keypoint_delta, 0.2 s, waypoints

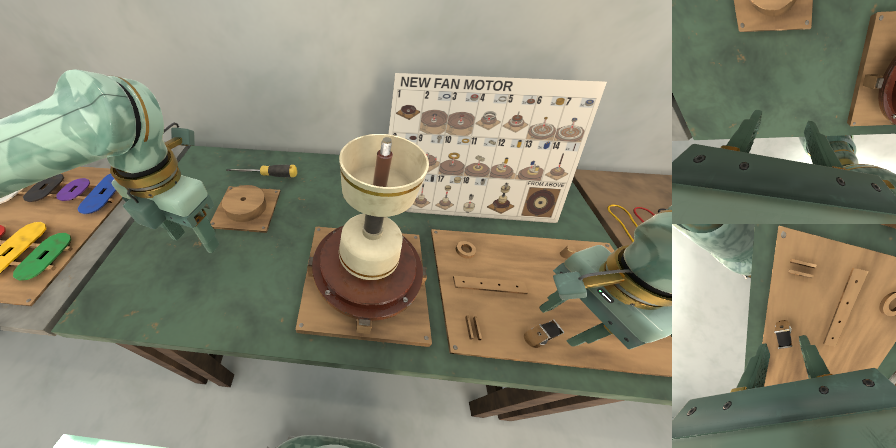R 344 412 152, 0 100 1, -32 0 95, 42. L -232 355 269, 0 100 0, 93 -1 -36, 60. Base. Head 6 50. Camera 495, 0 77 64, 100 0 0

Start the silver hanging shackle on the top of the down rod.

R498526499498500500503500502 L500500500 B500500500 E500500
